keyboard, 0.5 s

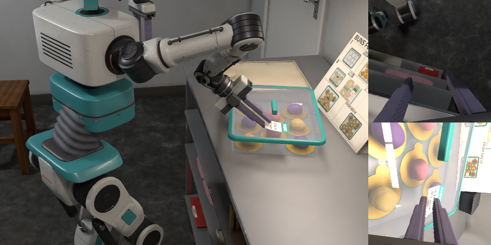R 264 809 1434, 76 64 -8, 64 -76 -7, 13. L -161 703 1875, 0 100 0, -55 0 84, 66. Base. Camera 901, 0 49 87, 100 0 0

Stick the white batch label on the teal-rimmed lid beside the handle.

R> a10 r2 w1
